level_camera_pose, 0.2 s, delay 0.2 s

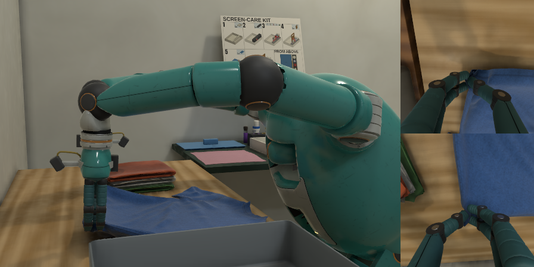R -269 295 1103, -4 100 -1, 24 0 -97, 0, tips 0 -5 146, 12 8 147, -12 7 147. L -206 293 829, -6 100 -2, -24 1 97, 0, tips 0 8 146, 12 -5 148, -12 -5 147. Base. Camera 357, 0 14 99, 100 0 0
R433574526496600499524500403000t500500500i500500500m500500500 L448573457494600498476501597000t500500500i500500500m500500500 B500500500

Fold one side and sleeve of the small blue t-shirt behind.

R431579525494600498524499403000t500518490i500485493m500487494 L446578457493600498476501597000t500482491i500516492m500513494
